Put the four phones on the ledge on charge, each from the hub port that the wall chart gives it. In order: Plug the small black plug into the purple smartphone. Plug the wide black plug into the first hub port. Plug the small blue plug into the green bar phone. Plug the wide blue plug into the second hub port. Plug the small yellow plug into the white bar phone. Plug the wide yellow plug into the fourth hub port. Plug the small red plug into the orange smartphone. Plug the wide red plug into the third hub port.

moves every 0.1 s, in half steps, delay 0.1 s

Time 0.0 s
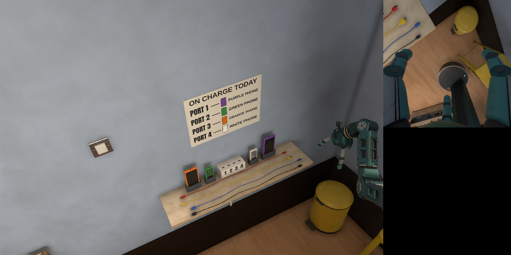C541 R650775490499599510579507440148t500416653i573542653m427542653e652751417

hold
R502502499502496496500
R504506499506492491500
R508510497511484483500
R509514496515478479500
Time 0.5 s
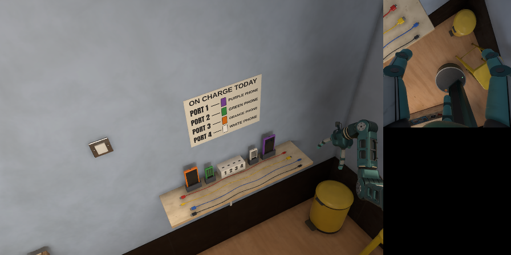C541 R650776490502599513582506443148t500416653i573542653m427542653e651752416

R513516494516472473500
R515518493518468469500
R515518493519466466500
R515518493517466467500
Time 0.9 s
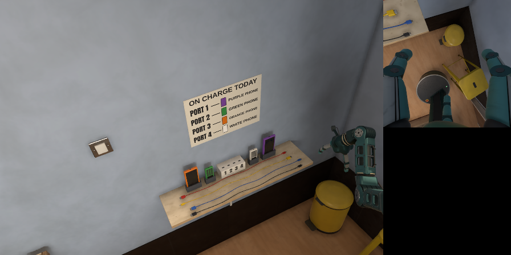C541 R654780489518594528592494462148t500416653i573542653m427542653e649757411

R515518490516466466500
R516516487515466464500
R515516486513466465500
R513514487513466465500
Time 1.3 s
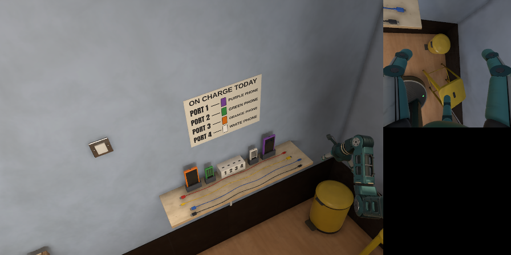C541 R657783488531584545595473484148t500416653i573542653m427542653e646762404

R512512485510464465500
R511510481509464463500
R510510479508466464500
R510510479508466464500
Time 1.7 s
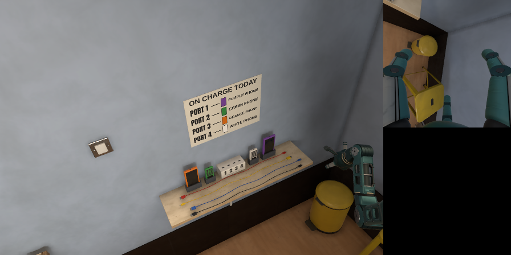C541 R660785485537572558588453503148t500416653i573542653m427542653e644767395

R509508477505464463500
R508506476505464463500
R508506476502466463500
R509506473502466463500
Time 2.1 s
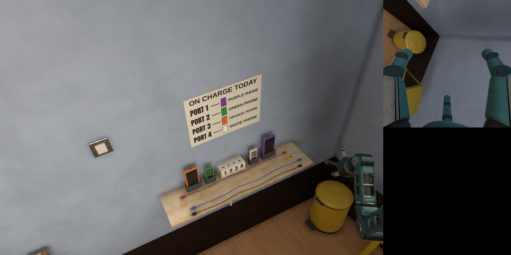C541 R662786480537558573566429523148t500416653i573542653m427542653e643771386

R506504472499466462500
R505504471499466462500
R504502469498464463500
R504502466495466463500
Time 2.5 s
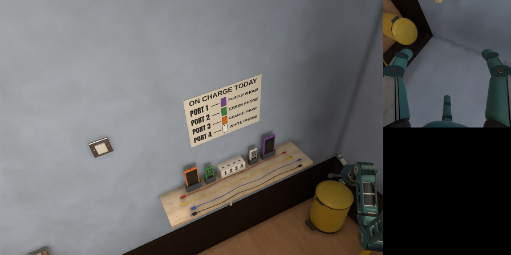C541 R663787474532548582537414536148t500416653i573542653m427542653e641774377

R504502466495466463500
R503502465493466464500
R503502465490466463500
R502500463489466462500
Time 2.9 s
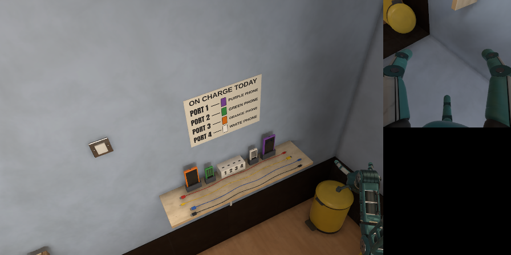C541 R664787468523545586507411544148t500416653i573542653m427542653e640775368

R502500463489466462500
R501500461489468464500
R501500461487468465500
R503500460486468464500
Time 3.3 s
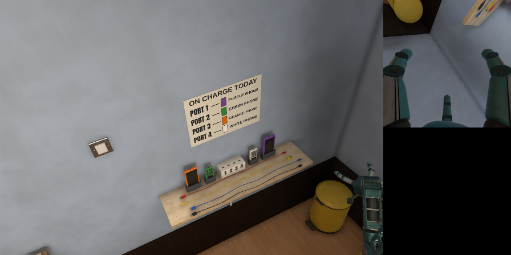C541 R664787460514546587471417548148t500416653i573542653m427542653e639776360

R502500458483468463500
R502500458482468464500
R502498458483468466500
R504498459482470469500
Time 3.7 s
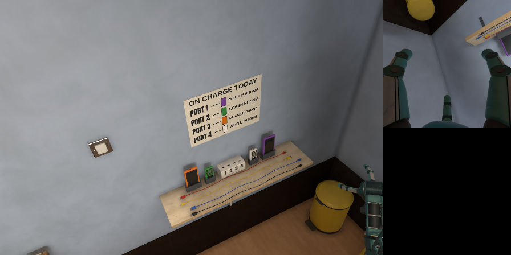C541 R664788450505555583437438546148t500416653i573542653m427542653e637776354

R504498462483474470500
R503500467485476474500
R500500474487480480500
R502498477489484483500
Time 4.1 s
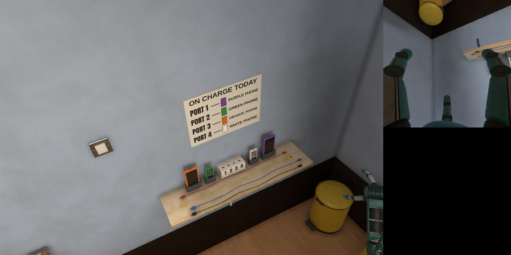C541 R665787442502564577418457537148t500416653i573542653m427542653e636775348

R500498486492490488500
R501500494
hold
hold
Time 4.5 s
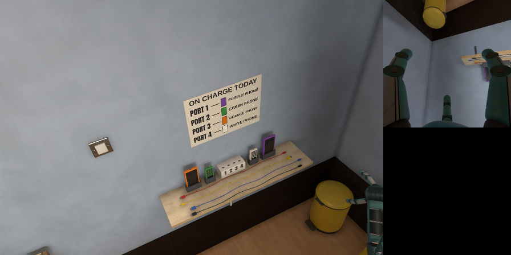C541 R665787440502567574413465534148t500416653i573542653m427542653e636775347

hold
B503500501
B510500504
B520500509
B531500514
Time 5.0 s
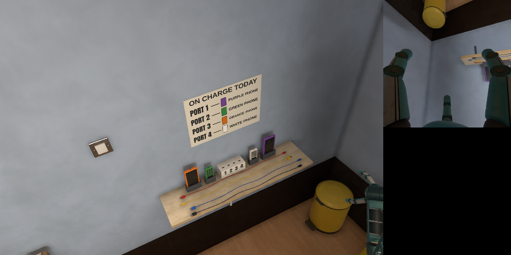C541 R664787440501567574413464534148t500416653i573542653m427542653e634775348

B541501518
B549501521
B556501523
B562501525
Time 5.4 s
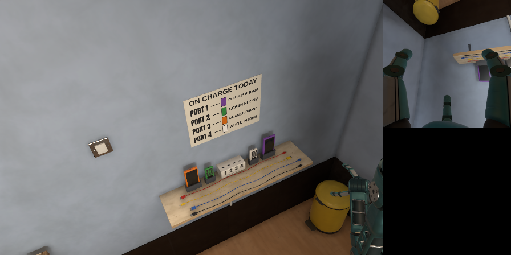C541 R648787454498567574411465529148t500416653i573542653m427542653e624775359

B566502528
B569502530
B571502529
R497500499 B570502528
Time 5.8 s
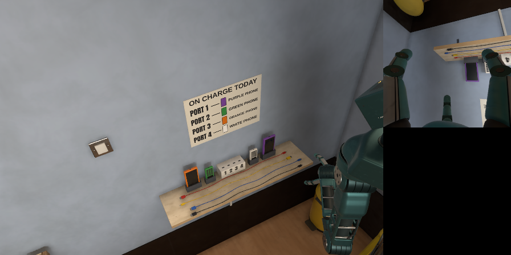C541 R622787474492567574409465522148t500416653i573542653m427542653e605775378

B568502528
B564502526
B559501524
B551501521
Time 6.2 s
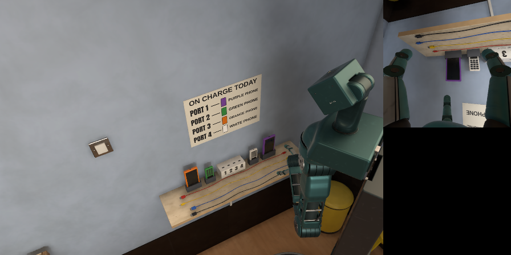C541 R591788493486567573408465515148t500416653i573542653m427542653e583775395

B543501519
B535501515
R505498497 B525500509
B514500505
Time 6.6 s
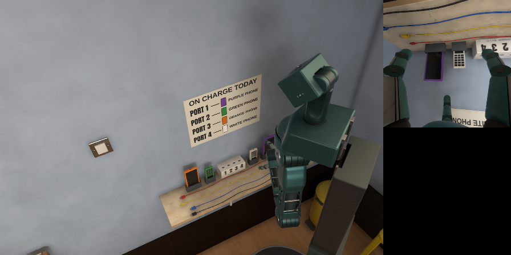C541 R570788504482567572407465509148t500416653i573542653m427542653e568775406

hold
hold
hold
hold
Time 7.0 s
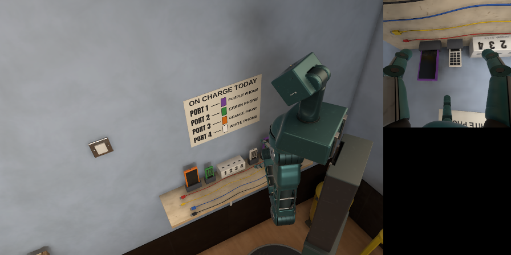C541 R567788506481567572407465509148t500416653i573542653m427542653e565775408

hold
hold
hold
hold
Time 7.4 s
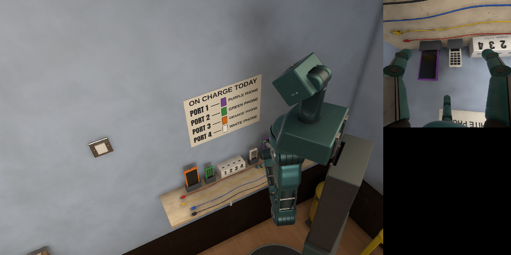C541 R567787505481567572407465509148t500416653i573542653m427542653e565775408

hold
hold
hold
hold
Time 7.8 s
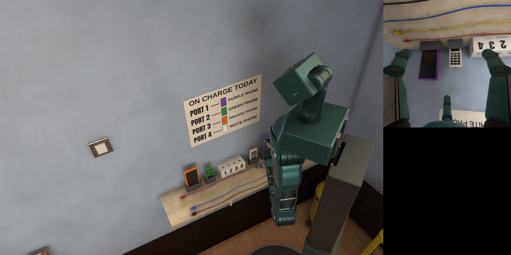C541 R567787505481567572407465509148t500416653i573542653m427542653e565775408

hold
hold
R503482501499500498500t500502500i499499500m501499500
R508468505496498493500t500507500i494496500m506497500
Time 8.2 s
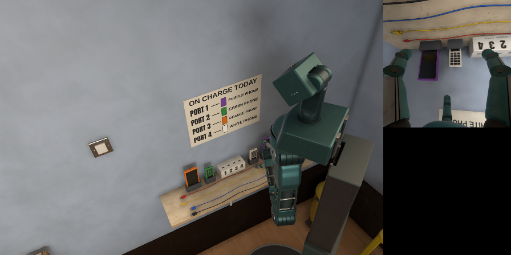C541 R567787505481567572407465509148t500416653i573542653m427542653e565775408

R525478512489494483500t500512500i490494500m510494500
R542502520483490470500t500511500i490494500m510494500
R554520520479488464500t500508500i491495500m509495500
R559526517477488460500t500505500i491495500m509495500
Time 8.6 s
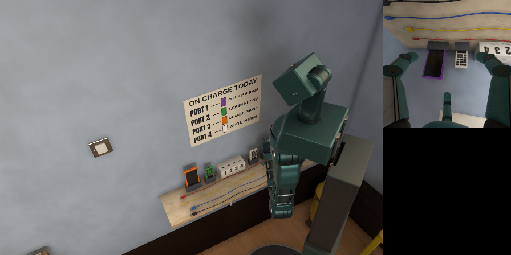C541 R574785508488576564402480506125t500429653i562536653m438536653e564776417

R563530512476486459500t500504500i491495500m509495500
R561530510477484460500t500506500i491495500m509495500
R560532508475484461500t500507500i490495500m509495500
R560534508473486463500t500508500i490494500m510494500
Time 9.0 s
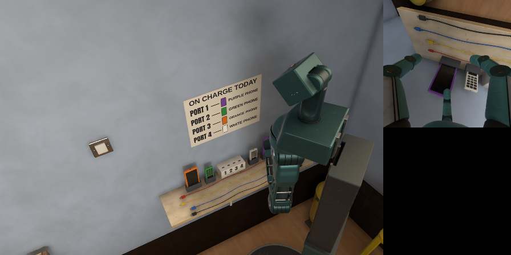C541 R586791510503586551400505497107t500434653i552530653m448530653e564776423

R561538506472484464500t500508500i490494500m510494500
R561540506470484465500t500508500i490494496m510494497
R560542504469484467500t500508500i490494491m510494491
R557544506471484471500t500508499i490494486m510494487
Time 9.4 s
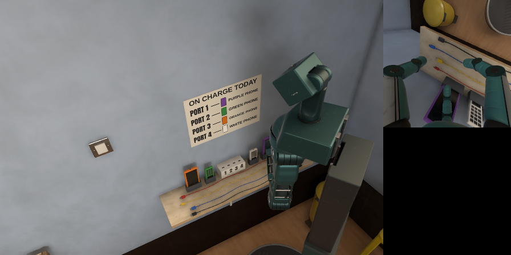C541 R601800511524592531407531479077t500446653i538522651m462522651e565775427

R554548506475486473500t500510497i490494488m510494487
R547550506479488478500t500512492i490494493m510494492
R537548505487492487500t500511489i491495497m509495496
R526542507493496493500t500512487m505497499
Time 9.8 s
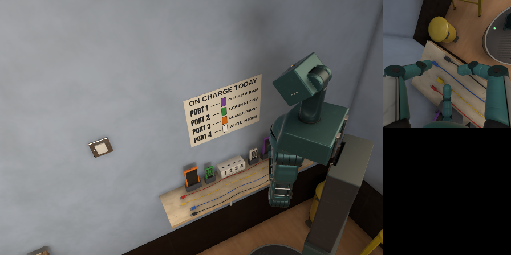C541 R612810512537591518416541464048t500460647i525514637m475514637e566775430

R518536505t500511492i495497500m505497500
R510526505503500501500t500508496i497498500
R504514502t500506499
Rt500505500
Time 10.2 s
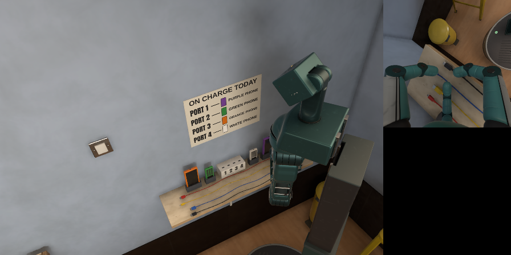C541 R616817513538591517417542463031t500473637i519511637m481511637e566775432

Rt500505500
Rt500503499i498499499m502499499
Rt500504498i495497497m505497497
Rt500501500i501500500m499500500
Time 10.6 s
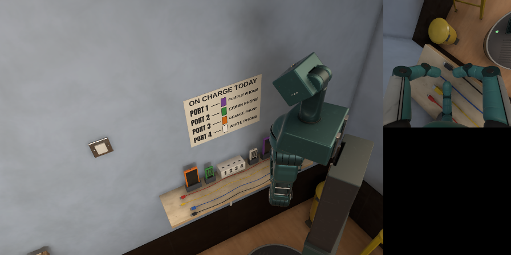C541 R615817513538591518417542463026t500478637i518510637m482511636e566775431

Rm498501501
hold
hold
R507514503
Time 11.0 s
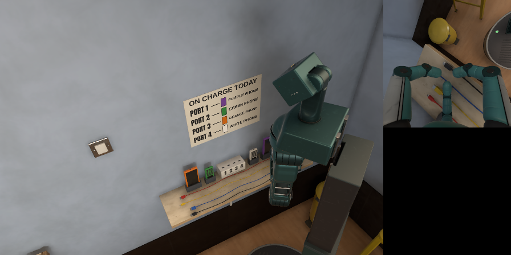C541 R615817513538591518417542463026t500479636i518511636m482511636e566775431

R512528504500502500500
R513532506
R513528506500502500500
R510520505
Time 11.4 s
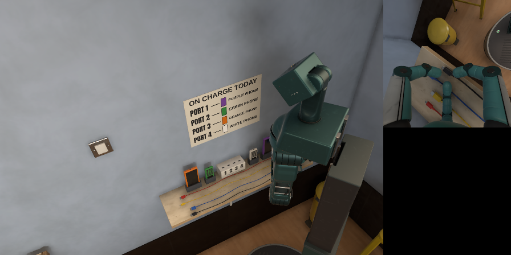C541 R618822514538591517417542464026t500479637i519511636m481511636e567775433

R507514503
hold
R503504501
hold
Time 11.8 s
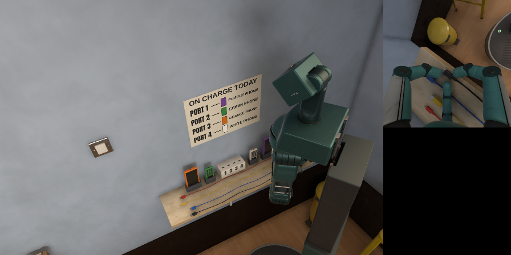C541 R619824515538591517417542464026t500479637i519511636m482511636e567775434

hold
R502506499t500503500i498499500m502499501
Rt500505500i496498500m504498501
Rt500505500i496498500
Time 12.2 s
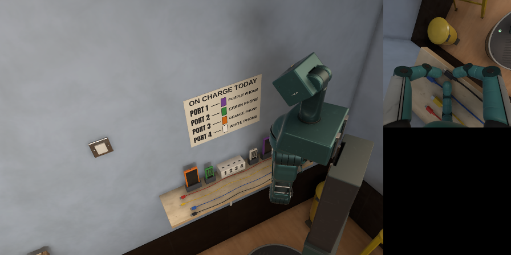C541 R619824515538591518417542464023t500481637i518510636m483510636e568775434

Rt500504500i496497500m504498500
Rt500504500i496497500m504498500
Rt500504500i496497500m504498500
Rt500504500i496498500m504498500
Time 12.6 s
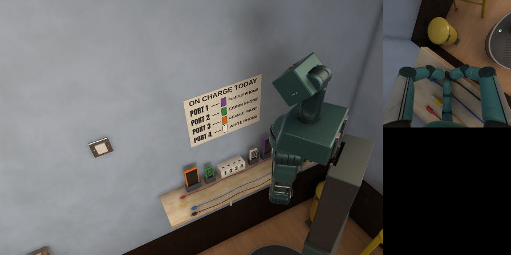C541 R619824515538591518417542464013t500486636i513507637m486508636e568775434

R501506497t500504500i500500499m500500499
Rt500504500i500500499m500500499
Rt500505500
Rt500505500
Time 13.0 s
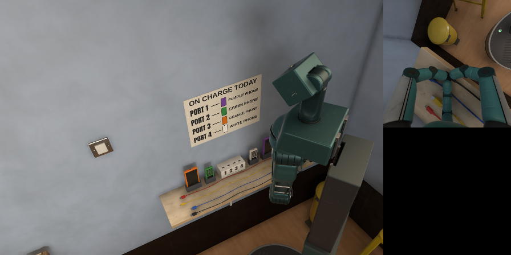C541 R619824515538591518417542464010t500491636i513507636m486508636e568775434

Rt500505500
Rt500505500
Rt500505500
Rt500502499i496498498m504498498
Rt500507494i488493491m512493492
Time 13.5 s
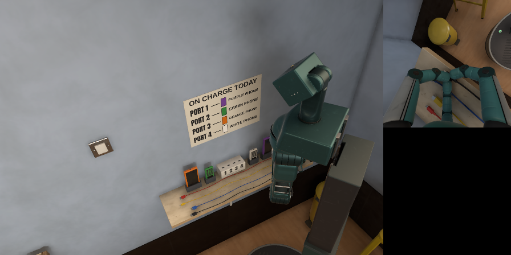C541 R619824515539591518417542464006t500497636i513507636m486508636e568774434

Rt500512490i481489485m519489485
Rt500512490i479488482m521488483
Rt500508494
Rt500504498i478487481m522488482
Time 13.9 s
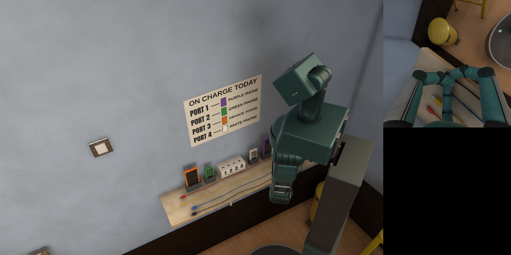C541 R619824515538591518417542464009t500509626i512507636m486508636e568774434

Rt500501501
Rt500513490
Rt500514487i486492490m514492490
Rt500513486
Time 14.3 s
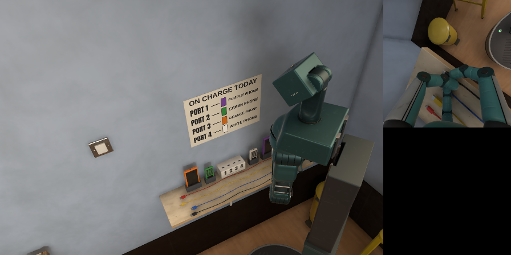C541 R619824515538591518417542464016t500518621i512507637m486508636e568774434

Rt500508489
Rt500505493
hold
Ri490494494m510494494
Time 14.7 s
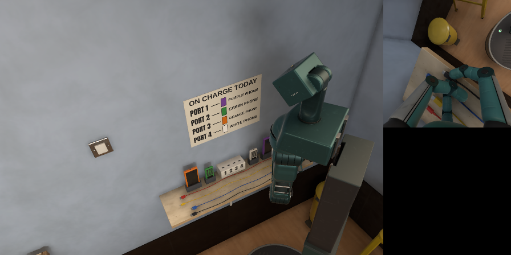C541 R619824515538591518417542464023t500529607i512507637m486508636e568774434

hold
hold
hold
R498494494
R496476493
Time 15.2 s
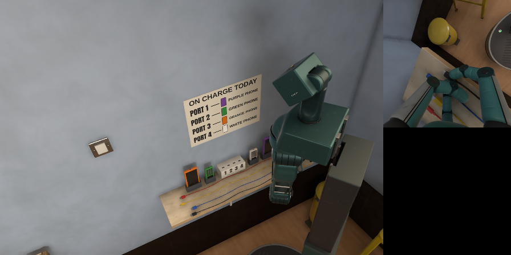C541 R619824515538591518417542464023t500529607i512507637m486508637e568774434

R496448493t500499497
R493428493503502501500t500500498
R487420499514508510500
R481422508526514521500t500500501
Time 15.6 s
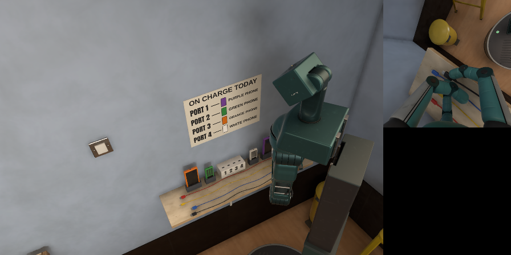C541 R618815513538591518416542465023t500529604i512507637m486508638e567775433

R481432515531518530500
R481446519533520533500t500500502
R479456523533520533500
R479460523533520533500
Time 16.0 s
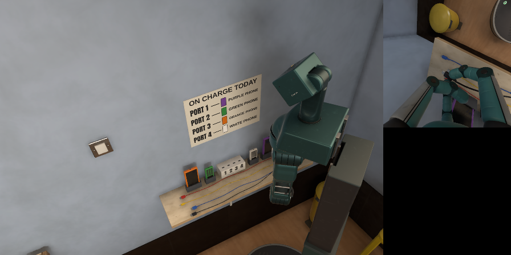C541 R614800516524591534406530483023t500529606i512507637m486508638e568775434

R479462523532518534500
R476464522531518537500
R476464522530518538500
R476464522530518538500
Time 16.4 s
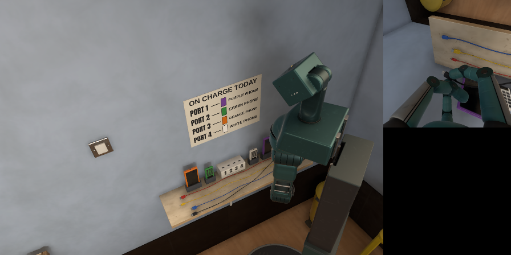C541 R609792522507585553400507502023t500530607i512507637m486508638e569774436

R477466520527518537500
R475466521525518539500
R474464522524516541500
R473466520523516542500
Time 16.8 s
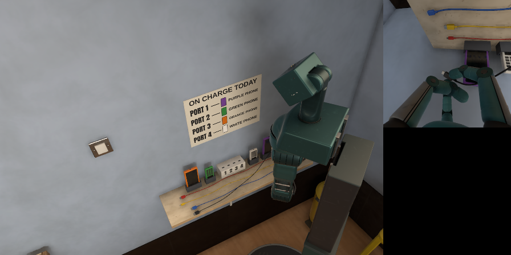C541 R603784527493572569403478514023t500530607i511507637m485508638e570774437

R471466519521516544500
R471466519519516545500
R471468519516514547500
R470468517513514546500
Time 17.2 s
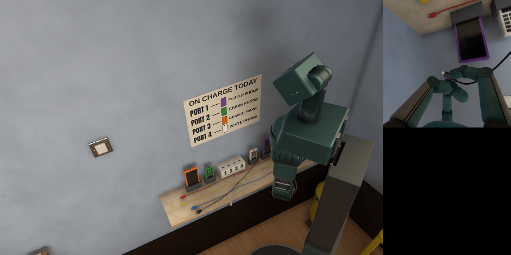C541 R597776531482556581418446519023t500529607i511507637m485508638e572773439

R469470515512512547500
R468472514508512549500
R467476515504510550500
R465482513500510548500
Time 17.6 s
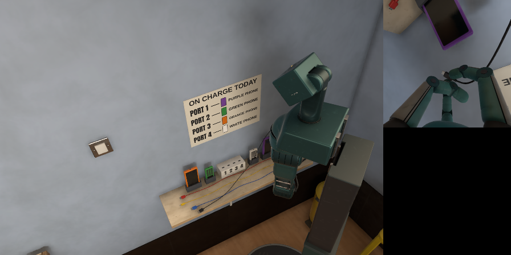C541 R590769535474541587444420521023t500530607i511507637m485508638e574773441

R464492511494508547500
R463504510488506544500
R467520507482502538500
R472534504480500528500
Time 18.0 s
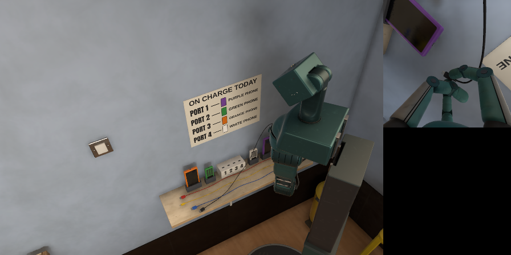C541 R582767537467534588475407527023t500529607i511507637m485508638e575772444

R479542504482498516500
R486544504488498508500
R492538503
R496528501499500498500
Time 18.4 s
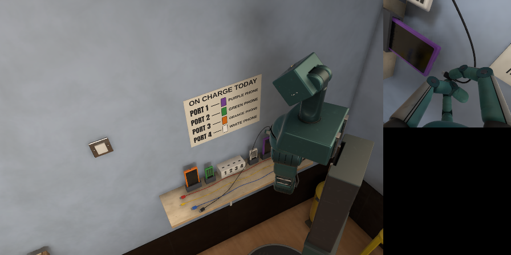C541 R577776539461540583488408538023t500530607i511507637m485508638e575771445

R500514500
hold
hold
hold
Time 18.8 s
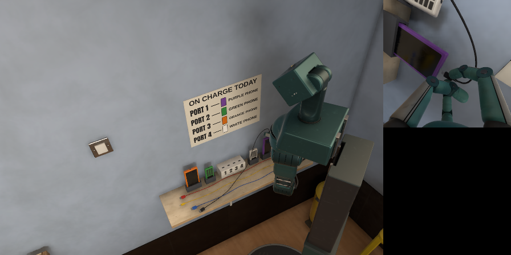C541 R577779539462540583487409538023t500530607i511507637m485508638e574772444

hold
hold
hold
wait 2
R498502497507502507500
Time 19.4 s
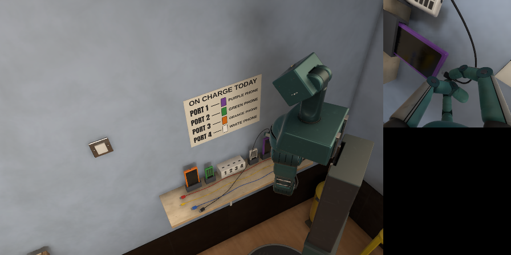C541 R577779539462540583487409538023t500530607i511507637m485508638e574772444

R496504491514504515500
R498504489512504511500
hold
hold
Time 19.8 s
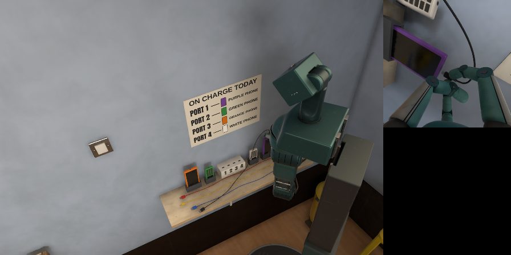C541 R576780537461532586494405532023t500530607i511507637m485508638e573773439

R501502502
hold
R500502500
hold
